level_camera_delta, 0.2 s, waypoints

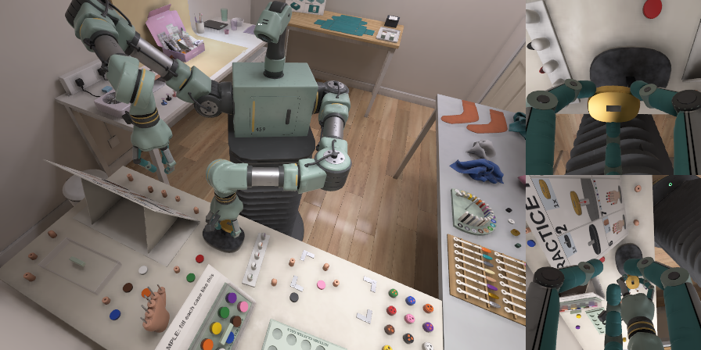R -250 523 505, 0 100 1, 91 0 41, 28, tips 0 -22 147, 19 11 146, -18 11 146. L -71 731 450, 1 100 0, -100 1 -9, 48, tips 0 30 146, 26 -15 146, -30 -18 146. Base. Camera 844, 4 73 68, 100 -6 0

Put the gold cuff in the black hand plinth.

R500500500500500500501t500500500i500500500m500500500 L478512517500500501485t499490497i489503497m514510495 B500500500
